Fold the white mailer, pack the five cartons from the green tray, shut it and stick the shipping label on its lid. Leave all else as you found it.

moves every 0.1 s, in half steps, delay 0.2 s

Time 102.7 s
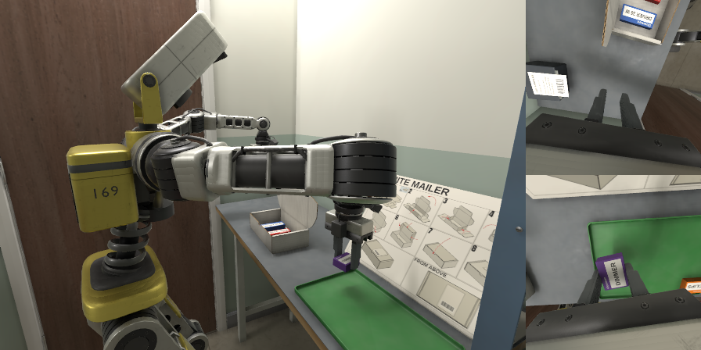C513 R550593401501600499552499415041e531517334 L501562535500600500407501464025e429503523

R427482573500524500500
R439490589500516502500
R454498605
R461500612e506494612
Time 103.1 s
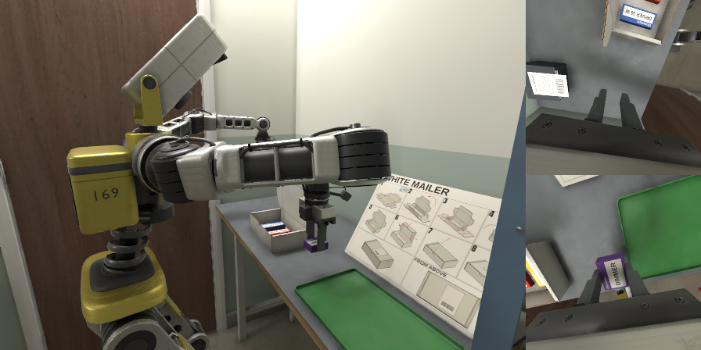C513 R534589417501600499536499407041e535514346 L500562535500600500407501464025e429504522

R463498611
R461498612
R461500612
R463500611
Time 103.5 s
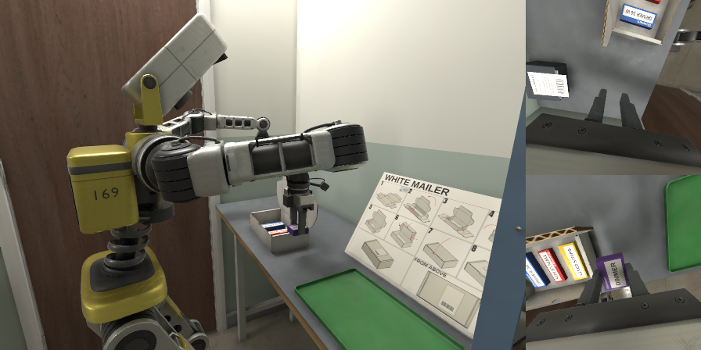C513 R525589442500600498535499406041e536514371 L500562535500600500407501464025e429504523

R463500611
R463498611
R463500609
R464512607
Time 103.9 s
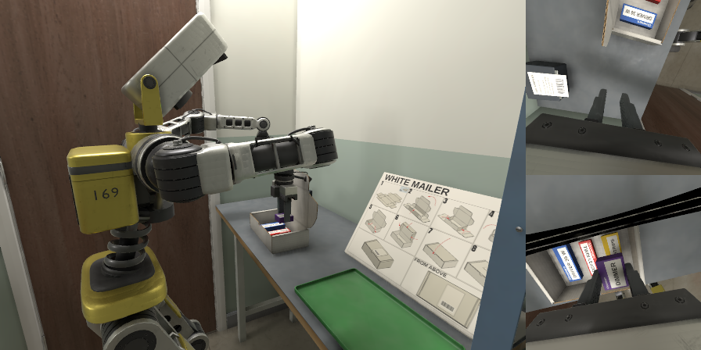C513 R517589467500600498535499406041e530517396 L501562535500600500407501464025e429504523

R469528598
R482552564
R494570527
R503564506
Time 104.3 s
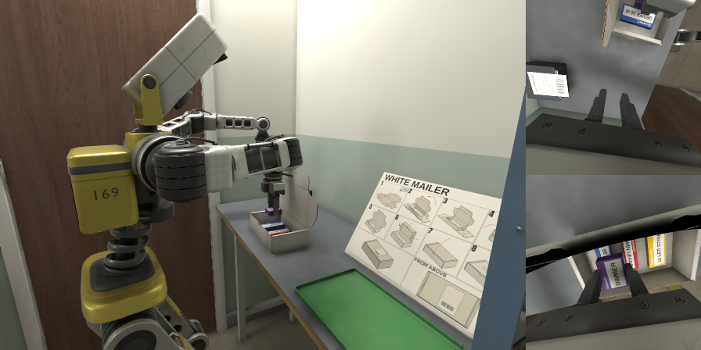C513 R509593489499600498535499406041e514523417 L500562535500600500407501464025e429504523

R504546499502500500512
R502524500
hold
hold
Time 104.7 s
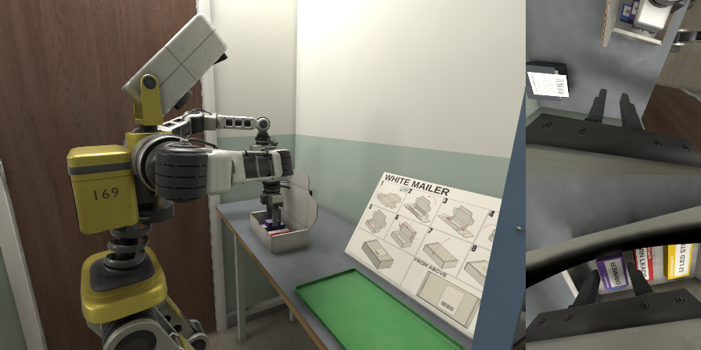C513 R508605491499600499535500406053e509532421 L501562535500600500407501464025e429504523

hold
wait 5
R502456498
R504416489
R515420457
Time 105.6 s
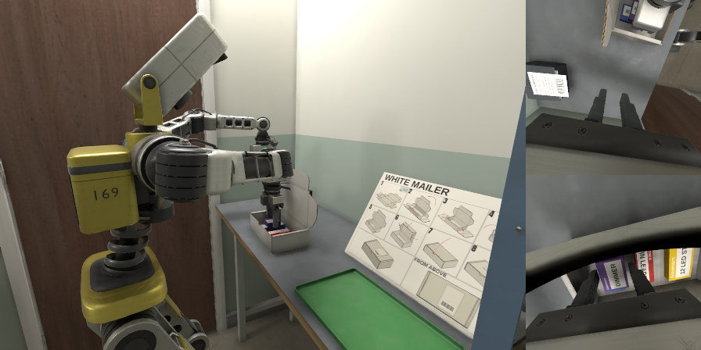C513 R509604491500600499535499406053e508532421 L501562535500600500407501464025e429504523

R526448423e571446426
R535474401500500500500
R535492389
R537500387
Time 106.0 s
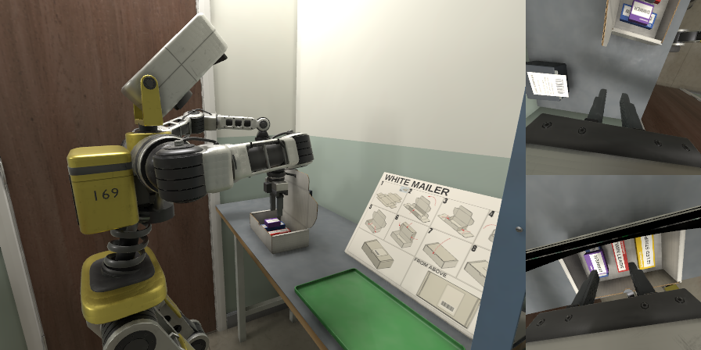C513 R513589479500600500535500406053e519520411 L501562535500600500407500464025e429504523

R539502386
R538502385
R538502385
R539504386
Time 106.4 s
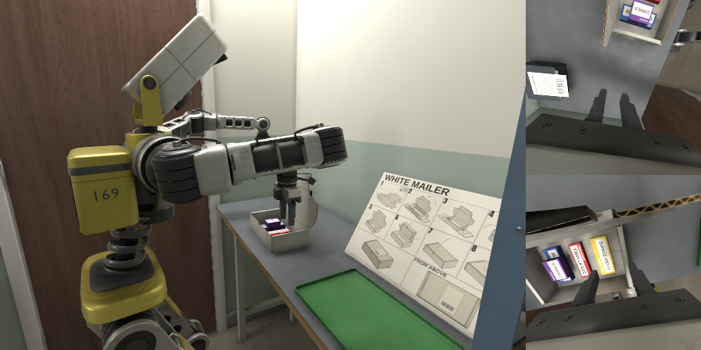C513 R521588454500600500535500406053e533516388 L501562535500600500407501464025e429504522

R539504386498500500503e509492389
R534506385e498492389
R530506384498498500504
R530508384
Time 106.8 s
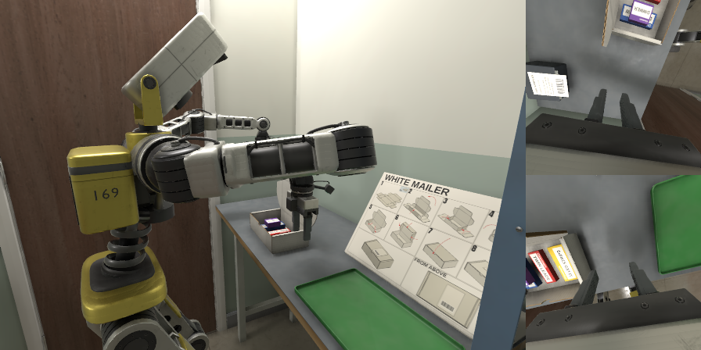C513 R529589429500600500535500406056e537514363 L501562535500600500407501464025e429504523

R530508386498498500503
R530508386
R530506386498498500503
R530506384
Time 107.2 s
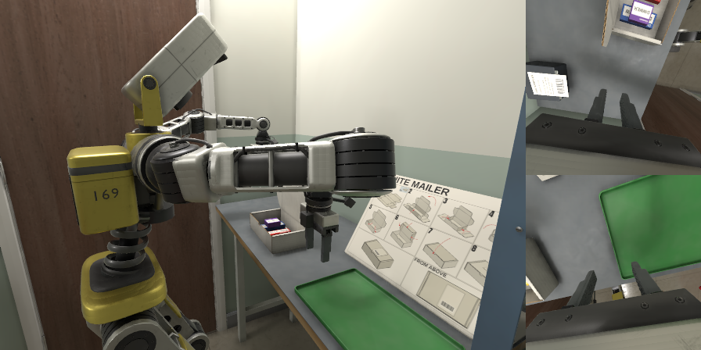C513 R535590403500600500536500407063e532516337 L501562535500600500407501464025e429504522

R528508384500498500503
R528508386
R530506386498500498504
R530506384
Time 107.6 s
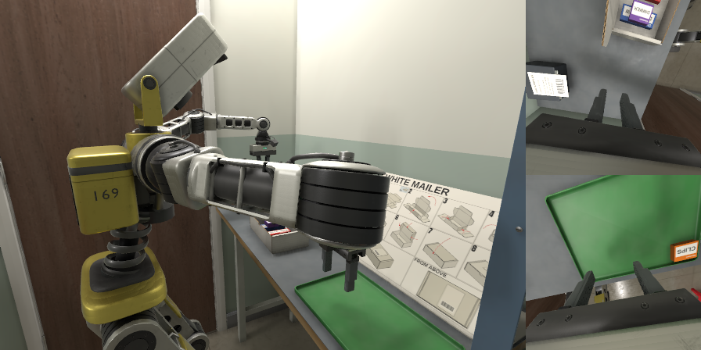C513 R542592377500600501538501407069e519521314 L501562535500600500407501464025e429504522

R528506384498498500503
R529506388
R526506399498498500500e449518474
R516504437
